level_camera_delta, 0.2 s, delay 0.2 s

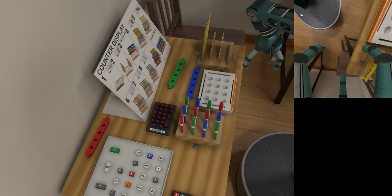R 369 871 758, -4 100 7, -82 -7 56, 114, tips 0 -67 153, 56 32 153, -56 32 153. Base. Camera 936, -9 82 57, 99 11 0

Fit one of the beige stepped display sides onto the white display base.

R449458565515484506471t500512500i485491500m515491500
